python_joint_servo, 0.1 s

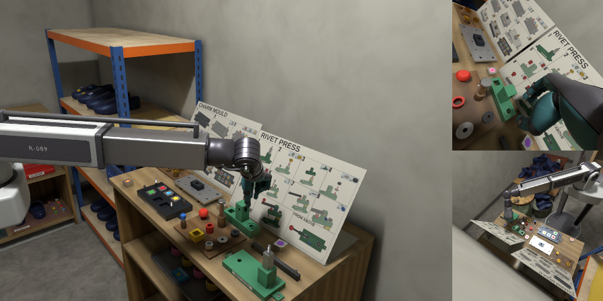R joints 35 87 231 36 -77 -76, 712 -330 144, 0 0 -100, 81 59 0, 36, tips 15 22 122, 23 73 123, 6 73 123, -9 32 78, -18 32 70. Torso joints 696. Base. Camera 152 -1041 704, 50 76 -40, 84 -55 1
arm.servo_j([0.611, 1.526, 0.231, 0.625, -1.339, -1.333])
arm.gripper.move(0.036)
arm.move_thumb(0.015, 0.022, 0.122)
arm.move_index(0.023, 0.073, 0.123)
arm.move_middle(0.006, 0.073, 0.123)
arm.move_ring(-0.009, 0.032, 0.078)
arm.move_little(-0.018, 0.032, 0.070)
torso.move(0.696)
base.move(0.000, 0.000, 0.000)

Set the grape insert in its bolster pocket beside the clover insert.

arm.servo_j([0.642, 1.524, 0.265, 0.609, -1.279, -1.250])
arm.move_middle(0.006, 0.072, 0.123)
arm.move_little(-0.018, 0.032, 0.071)
